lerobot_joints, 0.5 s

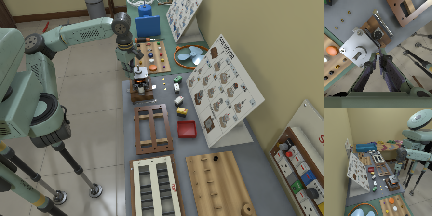R joints -107 105 71 112 69 101 31, 508 316 132, 0 0 -100, -65 -76 0, 7. Torso joints 553. Base. Camera 571 -477 770, 6 66 -75, 99 -14 -4
{"j1.pos": -107.1, "j2.pos": 105.2, "j3.pos": 71.4, "j4.pos": 111.6, "j5.pos": 68.7, "j6.pos": 101.0, "j7.pos": 31.4, "grip.pos": 6, "t1.pos": 553.3, "forward.pos": 0.0, "left.pos": 0.0, "turn_left.pos": 0.0}

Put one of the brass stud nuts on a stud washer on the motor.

{"j1.pos": -106.1, "j2.pos": 105.4, "j3.pos": 72.0, "j4.pos": 110.6, "j5.pos": 69.0, "j6.pos": 100.7, "j7.pos": 96.5, "grip.pos": 5, "t1.pos": 552.6, "forward.pos": 0.0, "left.pos": 0.0, "turn_left.pos": 0.0}
